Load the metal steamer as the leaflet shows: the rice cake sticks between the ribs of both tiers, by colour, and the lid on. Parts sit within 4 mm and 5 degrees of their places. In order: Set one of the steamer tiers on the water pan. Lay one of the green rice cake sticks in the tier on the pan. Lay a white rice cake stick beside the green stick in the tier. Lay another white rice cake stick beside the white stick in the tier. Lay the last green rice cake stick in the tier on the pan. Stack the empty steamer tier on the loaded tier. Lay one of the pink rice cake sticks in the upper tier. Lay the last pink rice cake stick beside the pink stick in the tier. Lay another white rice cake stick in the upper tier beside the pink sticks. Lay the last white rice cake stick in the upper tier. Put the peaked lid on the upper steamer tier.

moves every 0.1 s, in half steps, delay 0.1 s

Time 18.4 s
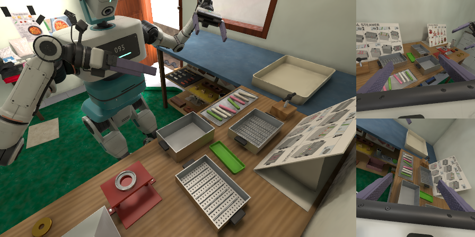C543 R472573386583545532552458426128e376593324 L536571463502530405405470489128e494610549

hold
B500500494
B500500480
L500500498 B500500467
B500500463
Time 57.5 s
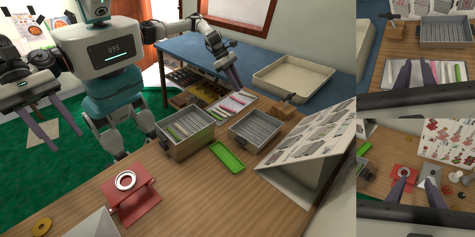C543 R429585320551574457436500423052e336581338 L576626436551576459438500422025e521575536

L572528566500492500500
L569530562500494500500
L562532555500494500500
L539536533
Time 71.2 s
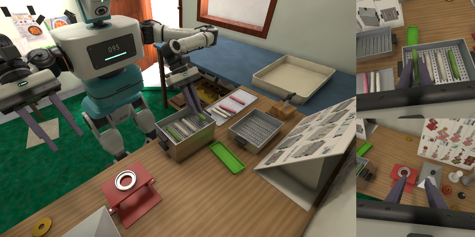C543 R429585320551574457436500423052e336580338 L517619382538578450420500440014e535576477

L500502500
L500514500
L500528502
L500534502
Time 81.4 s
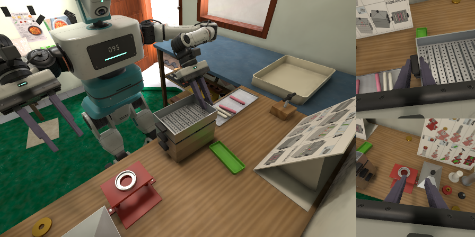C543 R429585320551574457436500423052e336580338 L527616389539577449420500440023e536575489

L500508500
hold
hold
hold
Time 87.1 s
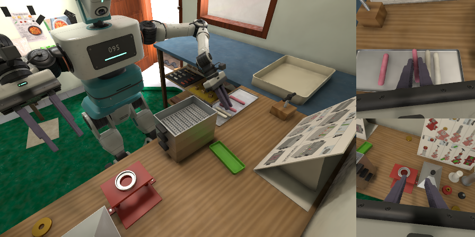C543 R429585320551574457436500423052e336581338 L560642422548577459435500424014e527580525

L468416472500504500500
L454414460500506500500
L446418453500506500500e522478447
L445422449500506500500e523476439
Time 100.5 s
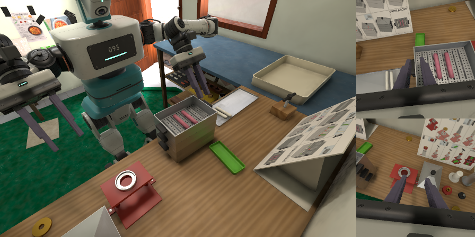C543 R429585320551574457436500423052e336580338 L526602393540577450423500437024e536568489

L567530562502494500500
L557554552500496500500
L545574544500496500500
L540584539
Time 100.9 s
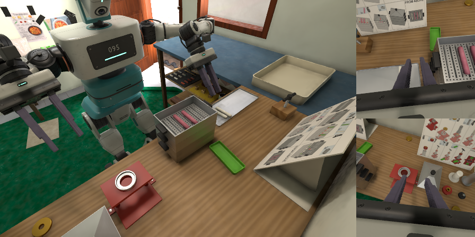C543 R429585320551574457436500423052e335580338 L539613405542577452425500434024e534574508

L537586536502496500500e486520554
L533584532e486516543
L528578527500498500500e486516535
L518562517
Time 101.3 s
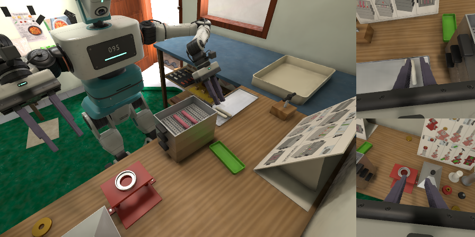C543 R429585320551574457436500423052e336581338 L546632412543577453426500433024e531579517

L507542507
L500522502
hold
hold
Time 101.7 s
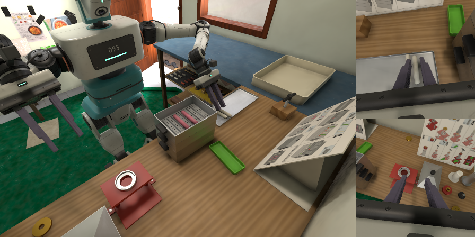C543 R429585320551574457436500423052e336581338 L547638413543577453426500432024e530580519

hold
L498512500500498500497
L498522500500498500496
L498524500
L500520500
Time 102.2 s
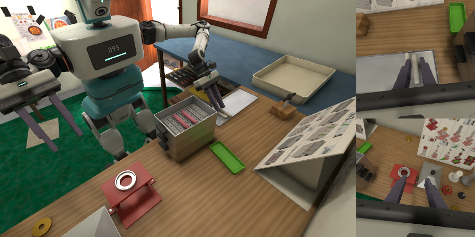C543 R429585320551574457436500423052e336581338 L547641413543577454427500432024e530581518

L500516500
L500512500
L497508496
L493502493
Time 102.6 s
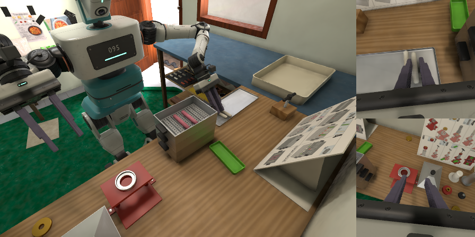C543 R429585320551574457436500423052e336581338 L547644413543577454427500432020e530583518

L493500493
L493500493
L493500493
L493498493500500500504
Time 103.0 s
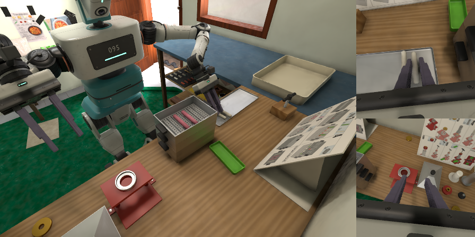C543 R429585320551574457436500423052e336581338 L545644412543577454427500432020e531583516

L497488496
L502478502
L505478507
L508480509
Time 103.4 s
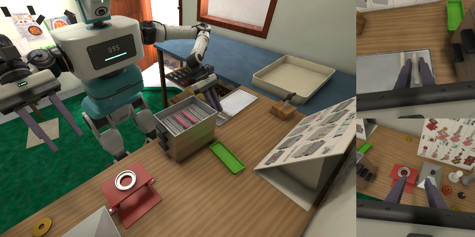C543 R429585320551574457436500423052e336581338 L545641411543577454427500432024e531582516

L505488505
hold
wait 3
L502502500
hold
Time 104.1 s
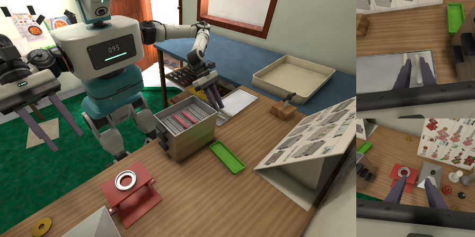C543 R429585320551574457436500423052e336581338 L546639412543577454427500432024e531581517

hold
hold
L496512499500504500500
L491522498500508500500
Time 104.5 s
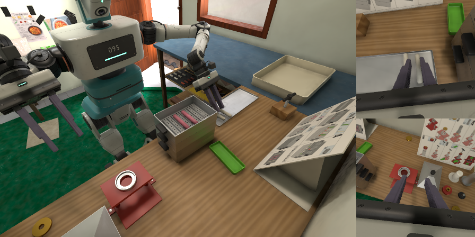C543 R429585320551574457436500423052e336581338 L545640412543577453426500433024e531582517

L495528497500506500500
L498528498
L498526500
L498520500
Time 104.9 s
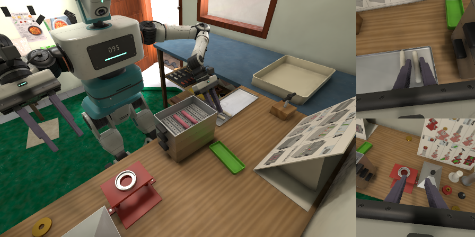C543 R429585320551574457436500423052e336581338 L545646412541577452424500435024e530584517

L500512500
hold
hold
L500500500500500500494
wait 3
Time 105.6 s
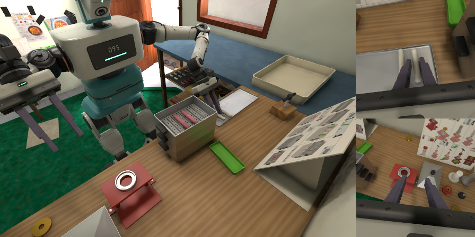C543 R429585320551574457436500423052e336581338 L545648412541577452424500435024e530584517

hold
hold
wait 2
L500500500500500500497
hold
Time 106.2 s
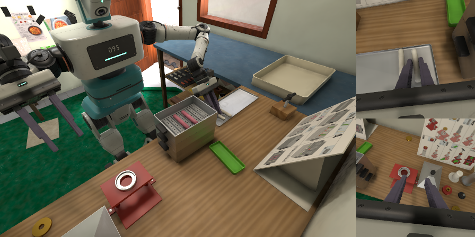C543 R429585320551574457436500423052e336581338 L545648412541577452424500435016e530584517

hold
hold
L500474500
L498446498e503476504
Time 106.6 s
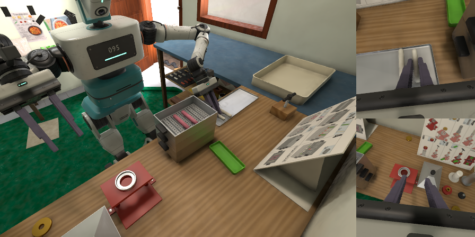C543 R429585320551574457436500423052e336581338 L545646412541577452424500435016e530584517

L492422491
L485408485500502500500
L475402478
L472400473
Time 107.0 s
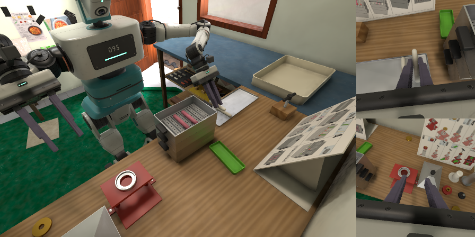C543 R429585320551574457436500423052e336581338 L541626409541577451424500435016e532578514

L468402470
Re502500500 L465406468e515462442
L455422458500502500500e513462430
L442442444e512470412
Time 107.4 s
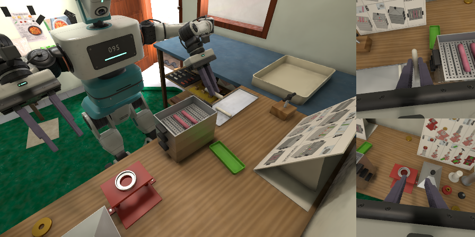C543 R429585320551574457436500423052e336581338 L533606401541577451423500436016e535570501

L430470434500502500500e505474397
L423490429500504500500
L419500428
L419500426500504500500
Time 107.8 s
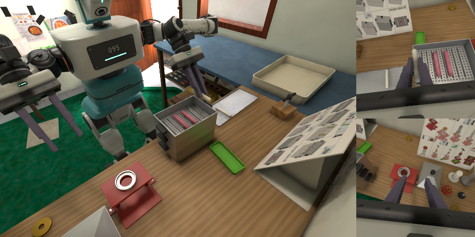C543 R429585320551574457436500424052e336581338 L516602386540578451422500437016e534566477

L421500426
L421500428498502500500
L424506431498504500500
L431512438
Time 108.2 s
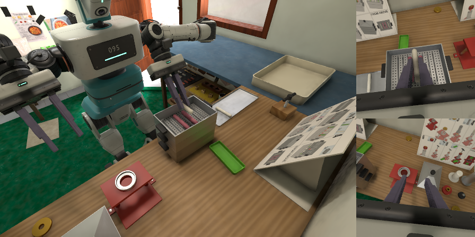C543 R429585320551574457436500424052e336581338 L498603370538578450421500439016e526564454

L456524460
L483532485
L498522498
L500508500
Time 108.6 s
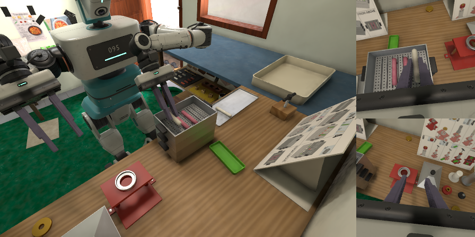C543 R429585320551574457436500423052e336581338 L493608365538577450420500440016e523566448

hold
hold
L500516500
L500530500e502510502
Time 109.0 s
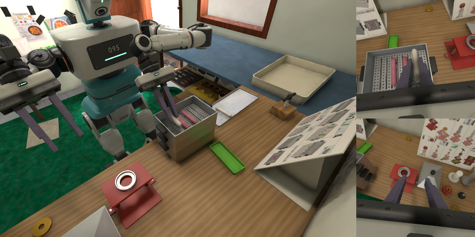C543 R429585320551574457436500423052e336581338 L493609365538577449420500440016e523567448

L500534500e502512502
L500530500e500512500
L500528500
L500522500500502500509
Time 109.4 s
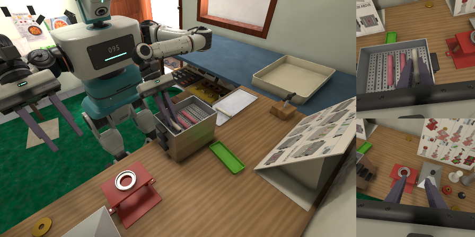C543 R429585320551574457436500423052e336581338 L493616364538577449420500440016e523570448

L500512500
hold
hold
hold
